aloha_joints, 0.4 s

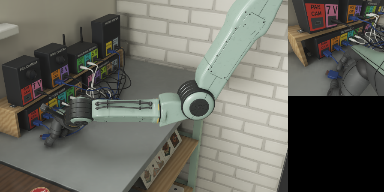R joints -32 19 73 -43 -68 113, 694 222 -1, 47 25 -84, 47 -88 0, 17, tips 22 31 128, 23 81 131, 7 52 90, -13 48 80. Torso joints 688. Base. Camera -47 1004 707, 39 -80 -46, -90 -45 2
[-0.551, 0.327, 1.271, -0.745, -1.190, 1.965, 0.15, 0.022, 0.031, 0.128, 0.023, 0.081, 0.131, 0.007, 0.052, 0.090, -0.013, 0.048, 0.080, 0.688, 0.000, 0.000, 0.000]

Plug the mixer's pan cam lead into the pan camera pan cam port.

[-0.550, 0.328, 1.261, -0.744, -1.185, 1.970, 0.12, 0.022, 0.034, 0.129, 0.024, 0.078, 0.131, 0.007, 0.052, 0.090, -0.013, 0.048, 0.080, 0.688, 0.000, 0.000, 0.000]
